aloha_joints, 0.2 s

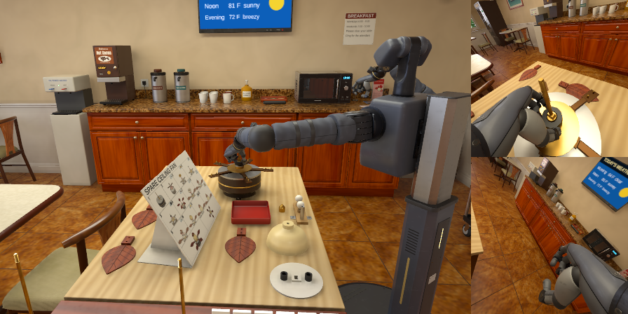R joints 74 71 -36 112 71 -89 32, 520 -369 1174, 17 0 -98, 98 0 17, 16, tips 18 25 107, 17 69 108, 7 44 74, -10 40 66, -22 39 60. L joints 81 71 -95 97 66 -36 68, 607 360 916, 16 -42 -89, -93 -36 0, 25, tips 16 -19 124, 15 -73 125, 7 -44 64, -10 -41 57, -21 -41 52. Torso joints 672. Base. Camera -646 1157 1437, 81 -50 -32, -53 -85 -1
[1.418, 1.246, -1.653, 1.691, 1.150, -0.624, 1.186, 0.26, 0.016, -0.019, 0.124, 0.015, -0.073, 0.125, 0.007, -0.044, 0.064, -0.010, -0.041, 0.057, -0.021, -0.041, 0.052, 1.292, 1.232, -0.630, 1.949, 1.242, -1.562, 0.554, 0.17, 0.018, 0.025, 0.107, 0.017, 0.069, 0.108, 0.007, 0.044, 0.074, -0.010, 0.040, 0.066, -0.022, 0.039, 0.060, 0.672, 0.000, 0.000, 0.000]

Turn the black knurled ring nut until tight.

[1.413, 1.225, -1.642, 1.565, 1.571, -0.576, 0.624, 0.11, 0.016, -0.039, 0.119, 0.017, -0.052, 0.120, 0.007, -0.044, 0.063, -0.010, -0.042, 0.057, -0.021, -0.042, 0.051, 1.293, 1.230, -0.631, 1.949, 1.241, -1.563, 0.554, 0.17, 0.018, 0.024, 0.106, 0.018, 0.069, 0.108, 0.007, 0.044, 0.073, -0.010, 0.040, 0.066, -0.021, 0.039, 0.060, 0.672, 0.000, 0.000, 0.000]
